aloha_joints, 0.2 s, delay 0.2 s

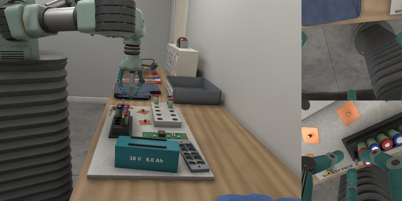R joints 100 58 -103 123 -119 101 22, 407 -278 130, -1 0 -100, -98 -19 1, 30, tips 0 -23 147, 20 12 147, -19 11 147. L joints 115 28 -87 102 -109 124 -57, 440 103 331, 0 0 -100, 0 -100 0, 142, tips 0 82 147, 71 -41 147, -71 -41 147. Torso joints 392. Base. Camera 60 -1074 379, 46 83 -30, 88 -47 6
[2.004, 0.490, -1.515, 1.774, -1.894, 2.161, -0.991, 1.00, 0.000, 0.082, 0.147, 0.071, -0.041, 0.147, -0.071, -0.041, 0.147, 1.747, 1.015, -1.795, 2.143, -2.072, 1.756, 0.385, 0.21, 0.000, -0.023, 0.147, 0.020, 0.012, 0.147, -0.019, 0.011, 0.147, 0.392, 0.000, 0.000, 0.000]

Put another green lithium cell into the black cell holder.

[2.004, 0.491, -1.513, 1.777, -1.893, 2.162, -0.988, 1.00, 0.000, 0.082, 0.147, 0.071, -0.041, 0.147, -0.071, -0.041, 0.147, 1.705, 0.760, -1.773, 1.777, -2.030, 1.735, 0.281, 0.21, 0.000, -0.023, 0.147, 0.020, 0.012, 0.147, -0.020, 0.012, 0.147, 0.392, 0.000, 0.000, 0.000]
